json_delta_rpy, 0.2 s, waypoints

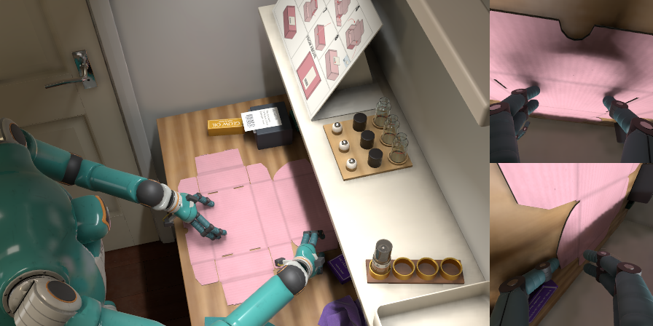R 681 -142 34, 62 52 -58, 13 66 74, 35, tips 0 -27 145, 12 26 146, -12 26 146. L 462 76 22, 64 -14 -75, 15 99 -6, 96, tips 0 57 145, 12 -54 146, -12 -58 146. Base. Camera 208 -948 1595, 21 58 -79, 91 -40 -6

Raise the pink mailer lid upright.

{"right": {"position": {"x": 3.0, "y": -0.3, "z": 1.0}, "grip": 0.29, "thumb": {"thumb_x": 0.0, "thumb_y": 0.1, "thumb_z": 0.1}, "index": {"index_x": 0.0, "index_y": 0.4, "index_z": 0.1}, "middle": {"middle_x": 0.0, "middle_y": 0.4, "middle_z": 0.1}}, "left": {"position": {"x": -1.9, "y": 2.0, "z": -16.2}, "rotation": {"roll": 1.4, "pitch": 1.3, "yaw": 0.3}, "grip": 0.83, "thumb": {"thumb_x": 0.0, "thumb_y": 5.0, "thumb_z": -0.7}, "index": {"index_x": 0.0, "index_y": -8.0, "index_z": 1.0}, "middle": {"middle_x": 0.0, "middle_y": -0.4, "middle_z": -0.1}}, "base": {"forward": -0.1, "left": 0.1, "turn_left": 0.0}}
